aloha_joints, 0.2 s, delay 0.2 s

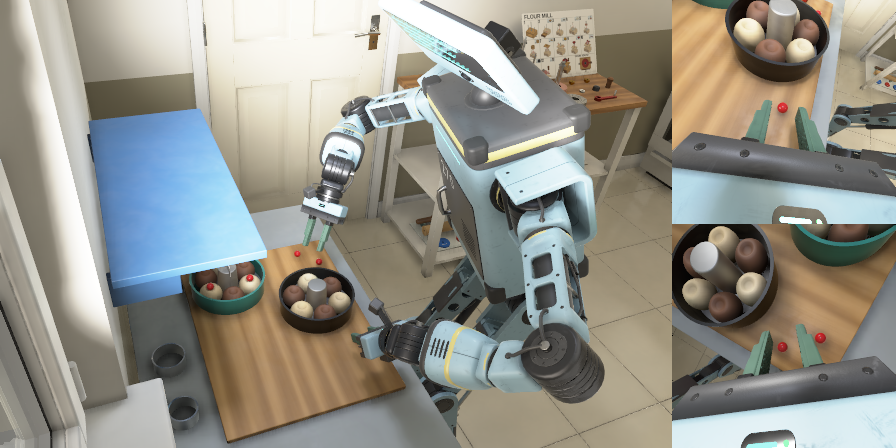R joints 68 47 -75 123 -133 60 23, 420 -96 83, 32 45 -83, 79 -61 -2, 33. L joints 85 77 -111 125 -77 12 -53, 344 214 66, 27 -73 -63, -94 -35 0, 33. Torso joints 464. Base. Camera 611 1079 1052, -16 -78 -60, -99 16 6
[1.482, 1.339, -1.931, 2.173, -1.344, 0.208, -0.923, 0.30, 1.182, 0.815, -1.303, 2.153, -2.327, 1.047, 0.407, 0.30, 0.464, 0.000, 0.000, 0.000]

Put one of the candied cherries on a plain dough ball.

[1.483, 1.339, -1.931, 2.173, -1.344, 0.208, -0.923, 0.30, 1.074, 1.029, -1.303, 2.070, -2.223, 0.527, 0.085, 0.30, 0.464, 0.000, 0.000, 0.000]
